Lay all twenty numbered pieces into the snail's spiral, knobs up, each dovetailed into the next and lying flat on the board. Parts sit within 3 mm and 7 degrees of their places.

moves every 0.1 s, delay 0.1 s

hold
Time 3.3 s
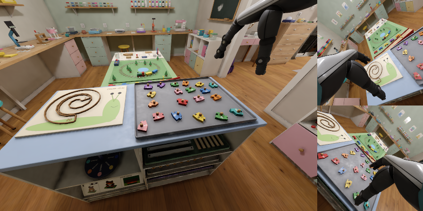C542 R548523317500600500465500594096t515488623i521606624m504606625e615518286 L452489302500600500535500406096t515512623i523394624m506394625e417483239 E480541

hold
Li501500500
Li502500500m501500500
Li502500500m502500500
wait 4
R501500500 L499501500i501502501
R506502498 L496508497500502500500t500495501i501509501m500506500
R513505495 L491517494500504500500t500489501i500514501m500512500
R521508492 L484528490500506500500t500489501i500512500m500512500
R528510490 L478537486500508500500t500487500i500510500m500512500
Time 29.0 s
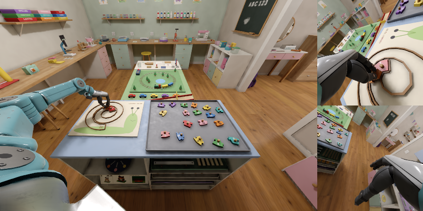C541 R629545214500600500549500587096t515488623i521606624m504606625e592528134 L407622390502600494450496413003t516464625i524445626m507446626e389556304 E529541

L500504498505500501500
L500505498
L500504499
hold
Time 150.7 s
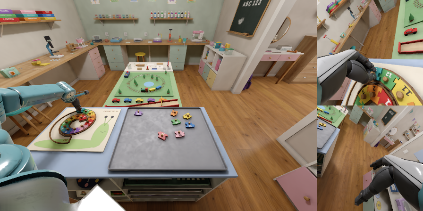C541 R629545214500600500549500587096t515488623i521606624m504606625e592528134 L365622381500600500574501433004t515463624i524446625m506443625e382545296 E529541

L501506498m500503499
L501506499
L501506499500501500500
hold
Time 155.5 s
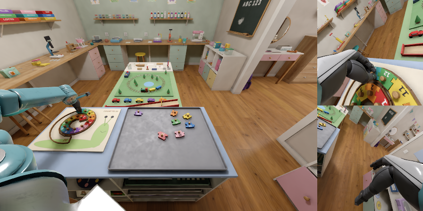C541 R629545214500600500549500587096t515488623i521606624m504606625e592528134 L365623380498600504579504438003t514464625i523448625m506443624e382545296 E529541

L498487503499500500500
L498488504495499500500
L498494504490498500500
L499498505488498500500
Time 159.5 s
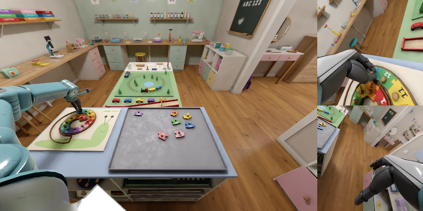C541 R630545214500600500549500587096t515488623i521606624m504606625e592528134 L365624381504600492583492445004t515463624i524446625m506442625e387547302 E529541

L500499500t500499500m500501500
Lt500501500i500499500m500499500
Lt500501500i500498500m500499500
L500498500t500502500i500497500m500498500
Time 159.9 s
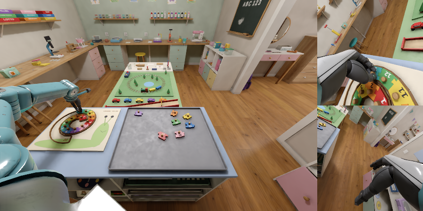C541 R630545214500600500549500587096t515488623i521606624m504606625e592528134 L365624381504600492583492445006t515464624i524446625m507441625e387547302 E529541

L500496500t500503500i500497500m500497500
L500491500t500506500i500493500m500494500
L503486499500502500500t500506500i500491500
L515483497500507500500t500505500m500496500
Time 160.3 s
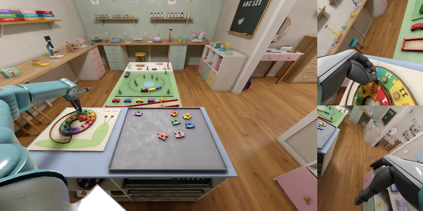C541 R630545214500600500549500587096t515488623i521606624m504606625e592528134 L365620380504600491582492444017t515469624i524438625m507436625e386546301 E529541

L530483496500513500500
L546490493501520501500
L558496492501525500500
L564500490500527500500
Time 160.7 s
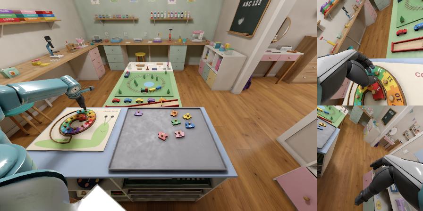C541 R630545214500600500549500587096t515488623i521606624m504606625e592528134 L382616378501600492565493424022t515472624i524434625m507434625e381543295 E529541

L566500490500528500500
L567501490501528499500
L567501490500528499500
L566501490500529499500
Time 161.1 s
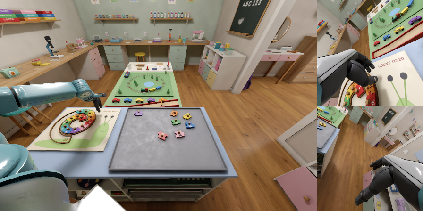C541 R630545214500600500549500587096t515488623i521606624m504606625e592528134 L410616374498600493530494405022t515472624i524434625m507434625e381543294 E529541

L566500491500529499500
L566500490500528499500
L566500490500528499500
L566500490501528499500
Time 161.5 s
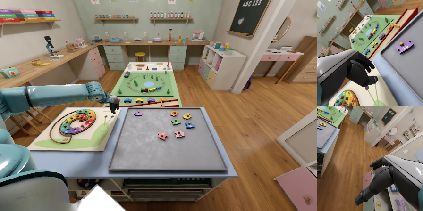C541 R630545214500600500549500587096t515488623i521606624m504606625e592528134 L434616370496600495494495400022t515472624i524434625m507434625e384544298 E529541

L566500490501528498500
L565500490500528498500e522506524
L565501490500528499500e526505526
L565500491500528499500e530505527
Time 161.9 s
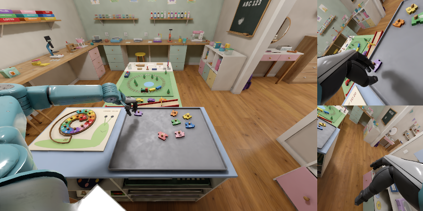C541 R630545214500600500549500587096t515488623i521606624m504606625e592528134 L461615366496600497455496411022t515472624i524434625m507434625e391547307 E529541

L565500490500528499500e532504526
L565499490500529498500
L566500490500529498500
L566500490500528499500
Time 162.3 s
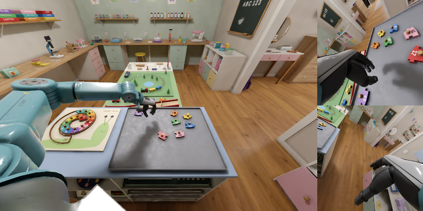C541 R630545214500600500549500587096t515488623i521606624m504606625e592528134 L488615362496600499423496436022t515472624i524434625m507434625e404549318 E529541

L565500491500528499500
L565500491500528499500
L565500490500528498500
L563500490500528498500
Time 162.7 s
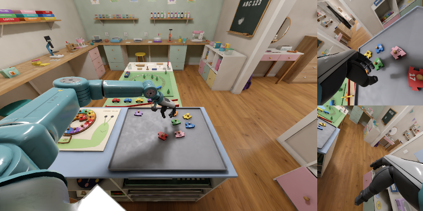C541 R630545214500600500549500587096t515488623i521606624m504606625e592528134 L516616358497600500404497472023t515472624i524434625m507434625e425552327 E529541

L560500491500526499500e561508504
L553500493501523499500e559506499
L544501494501519499500e552507495
L529506495500513499500e537508494
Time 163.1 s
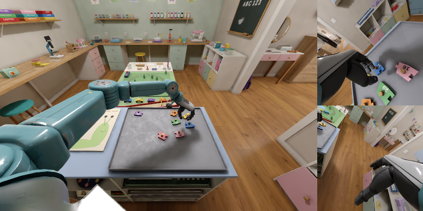C541 R630545214500600500549500587096t515488623i521606624m504606625e592528134 L542616355499600500401499510023t515472624i524434625m507434625e455557328 E529541

L516510497500507499500
L506507500500503499500
hold
hold
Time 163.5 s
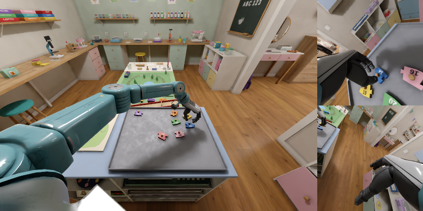C541 R630545214500600500549500587096t515488623i521606624m504606625e592528134 L546618354500600500401500517023t515472624i524434625m507434625e461559327 E529541

L500500500
hold
L500505500t500495500i500504500m500505500
L500512500
L501517500t500495500i500504500m500505500
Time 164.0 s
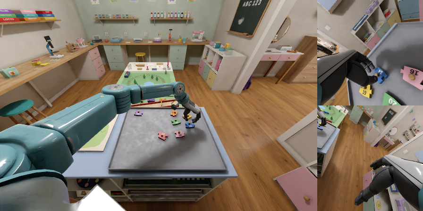C541 R630545214500600500549500587096t515488623i521606624m504606625e592528134 L546620354500600500401500517016t515469624i524437625m507438625e462560327 E529541

L501515500t500496500i500504500m500505500
L500510500t500496500i500504500m500505500
Lt500496500i500504500m500505500
Lt500496500i500505500m500505500
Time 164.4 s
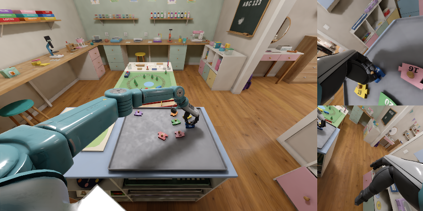C541 R630545214500600500549500587096t515488623i521606624m504606625e592528134 L546625354500600500401500517007t515465624i524442625m507443626e463563326 E529541

Lt500499500m500501500
Lt500501500i500505500m500500499
Lt500496499i499501500m500503499
Lt501491497i499501499m499505498
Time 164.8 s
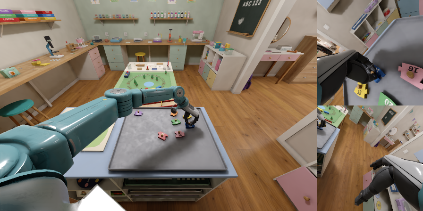C541 R630545214500600500549500587096t515488623i521606624m504606625e592528134 L546625354500600500401500517005t515465625i524445626m507444625e463563326 E529541

L500499500t501493498i499500499m500504499
L500491500
L497482501500498500500t500496499i499502499
L485475502501491500500i499503499
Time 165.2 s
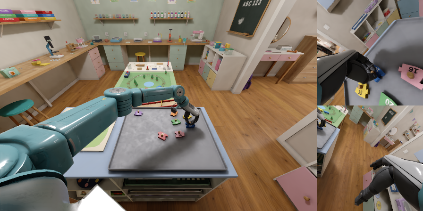C541 R629545214500600500549500587096t515488623i521606624m504606625e592528134 L546621354500600500401500516004t516463624i524443625m507445626e461561326 E529541

L471475503502483500500
L456483503501475500500t500495499e441476508
L446493503501469500500t500494498e437479502
L442498503500465500500t500493498i499504499e439484496
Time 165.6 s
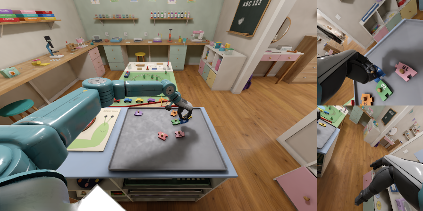C541 R630545214500600500549500587096t515488623i521606624m504606625e592528134 L532614355499600502401500489004t516463624i524443625m507445625e446554329 E529541

L442499502500465500500
L442499503500465501500
L441500504501464501500
L441500504501464501500
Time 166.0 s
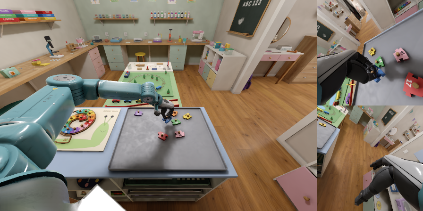C541 R630545214500600500549500587096t515488623i521606624m504606625e592528134 L508614357497600503418500442003t516463624i524443626m507445626e422550326 E529541

L442500504501464501500
L442500505500464502500
L441501505500464502500
L441501505500465502500e477494485
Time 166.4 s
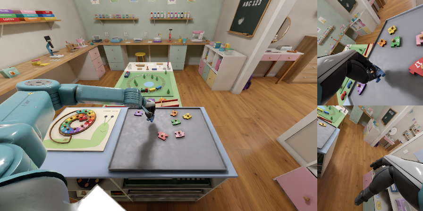C541 R630545214500600500549500587096t515488623i521606624m504606625e592528134 L480614359495600502463500407003t516463624i524443626m507445626e403550317 E529541

L441501505500465502500
L441500505499464502500
L441501505499464502500
L441500505499465503500
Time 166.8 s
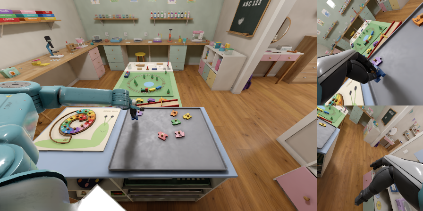C541 R630545214500600500549500587096t515488623i521606624m504606625e592528134 L458614360493600499507499400004t516463624i524443626m507445626e397548312 E529541

L440500505499465503500
L440501505499464502500
L440501505499464502500
L441500505498465501500t499494498
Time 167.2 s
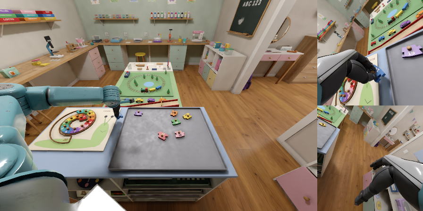C541 R630545214500600500549500587096t515488623i521606624m504606625e592528134 L430614362492599493560499420004t516463624i524443626m507445626e390547306 E529541

L441500505498465501500
L440500505498465501500
L440500504499465502500
L440500504499465501500
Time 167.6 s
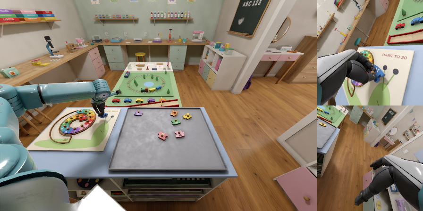C541 R630545214500600500549500587096t515488623i521606624m504606625e592528134 L405614364497599488592498460004t515463624i524444626m507445626e387546303 E529541

L441500505498465501500
L441500505498466501500
L444500504499467501500e510501512
L450500504499471500500
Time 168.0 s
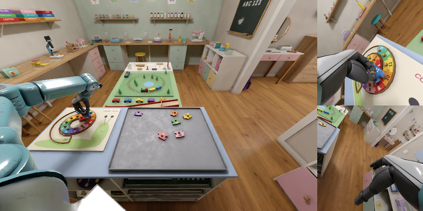C541 R630545214500600500549500587096t515488623i521606624m504606625e592528134 L384614365502599485600498503004t515463624i524444626m507445626e389547304 E529541

L458499504499476500500
L469500502499482501500
L479500502499488501500
L490500502
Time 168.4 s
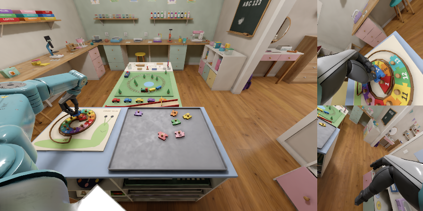C541 R630545214500600500549500587096t515488623i521606624m504606625e592528134 L367614366508598484593498536004t515463624i524444626m507445626e397549312 E529541

L497500501500499500500
hold
hold
B501505500
B503517500
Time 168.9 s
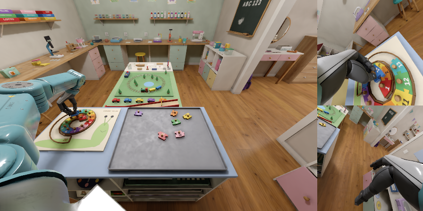C541 R630545214500600500549500587096t515488623i521606624m504606625e592528135 L367614367508598485593498537004t515463624i524444626m507445626e397549313 E529541

B506531500
B508539499
B507535499
B504521500
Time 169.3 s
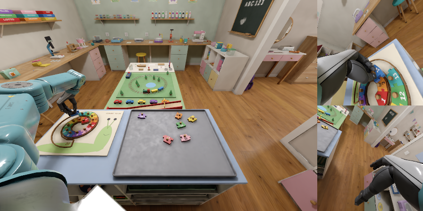C541 R630545214500600500549500587096t515488623i521606624m504606625e591528135 L367614366508598484593498537004t515463624i524444626m507445626e397549313 E529541

hold
hold
hold
hold
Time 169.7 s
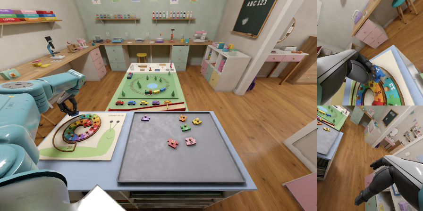C541 R629545214500600500549500587096t515488623i521606624m504606625e592528134 L367614367508598485593498537004t515463624i524444626m507445626e397549313 E529541

hold
hold
hold
hold
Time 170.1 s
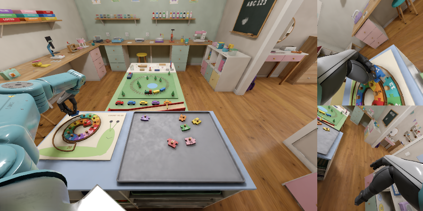C541 R630545214500600500549500587096t515488623i521606624m504606625e592528134 L367614367508598485593498537004t515463624i524444626m507445626e397549313 E529541

L499505500500499500500
L499510500
L499511500
L499509500
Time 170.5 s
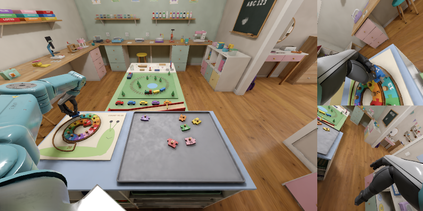C541 R630545214500600500549500587096t515488623i521606624m504606625e592528134 L366617366508598485592498538004t515463624i524444626m507445626e399550314 E529541

L500506500
hold
hold
hold
hold
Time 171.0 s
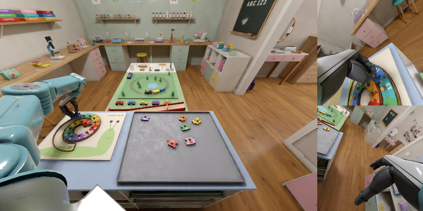C541 R630545214500600500549500587096t515488623i521606624m504606625e592528134 L366619367508598485592498538004t515463624i524444626m507445626e399551314 E529541

hold
L501500499
hold
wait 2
L500502501499497501500
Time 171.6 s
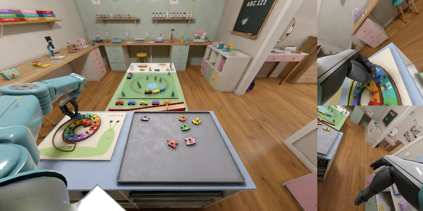C541 R630545214500600500549500587096t515488623i521606624m504606625e592528134 L367619366508598485592498538004t515463624i524444626m507445626e399551314 E529541

L500503501499494501500
L501504500
L500504500
L501503501
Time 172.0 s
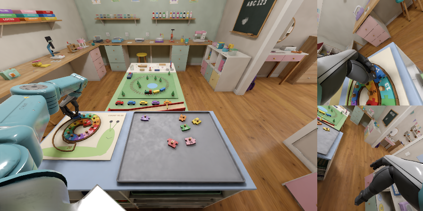C541 R630545214500600500549500587096t515488623i521606624m504606625e592528134 L367620366508598484590499543004t515463624i524444626m507445626e402553316 E529541

L503502502500501501500
L502501500500502501500
L500500498500502500500
L500500497
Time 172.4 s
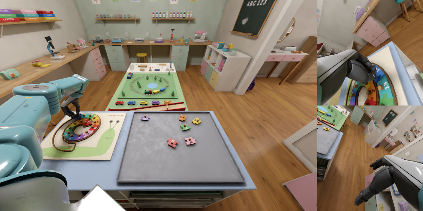C541 R630545214500600500549500587096t515488623i521606624m504606625e592528134 L367621367507598484591500542004t515463624i524444626m507445626e402553316 E529541

L501500498
L501501498
L500502499
L499502499503500500500
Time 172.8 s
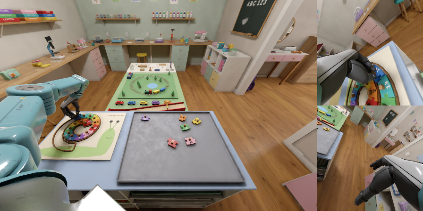C541 R630545214500600500549500587096t515488623i521606624m504606625e592528134 L368621366508598484591500541004t515463624i524444626m507445626e400552315 E529541

L499502499506500500500
L499502499506500501500
L499502500505500502500
L500501500504500502500
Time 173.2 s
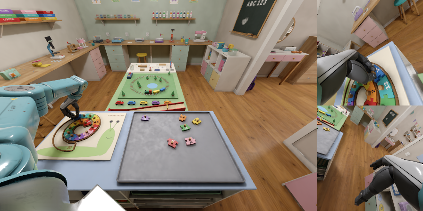C541 R630545214500600500549500587096t515488623i521606624m504606625e592528134 L367622366507599491591498541004t515463624i524444626m507445626e396551311 E529541

L500501499503500503500
L500502499504500504500
L501503498505500504500
L501504498504500503500
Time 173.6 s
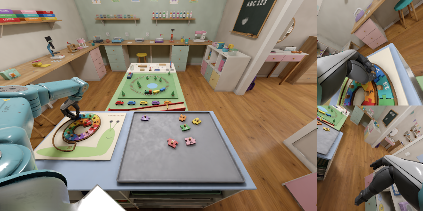C541 R630545214500600500549500587096t515488623i521606624m504606625e592528134 L367623366502600497591500541004t515463624i524444625m507445626e392550308 E529541

L501505498
L501504499t501494499m499503499
hold
hold
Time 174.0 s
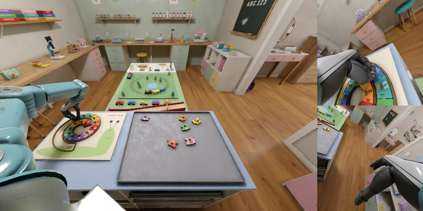C541 R630545214500600500549500587096t515488623i521606624m504606625e592528134 L367624365500600499591501541004t515463624i524444625m507445626e392550307 E529541

L500501500
hold
L500501500500500500500t500497499i500502499m500501499
L500500500t500500499i500501500m501500500
Lt500501500i500499500m500499500
L500499500t500502500i500498500m500498500
L500498500t500502500i500497500m499497500
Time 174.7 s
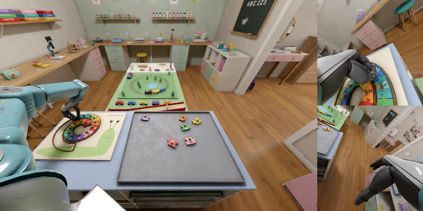C541 R630545214500600500549500587096t515488623i521606624m504606625e592528134 L367624365500600499591500541006t515464624i524443626m506445626e392550307 E529541

L500497500t500503500i500497500m500497500
L500494500t500507500i500492500m500491500
L501488500
L510484500500502500500i500495500
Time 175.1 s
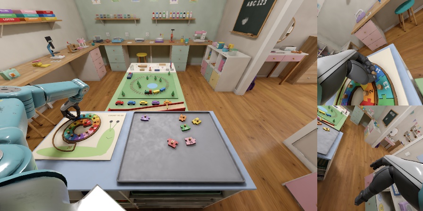C541 R630545214500600500549500587096t515488623i521606624m504606625e592528134 L367622365500600499591500541013t515468625i524439626m506440626e391549307 E529541

L524482501500505500500
L542486501500508500500
L556493501500510500500
L564499501500511500500
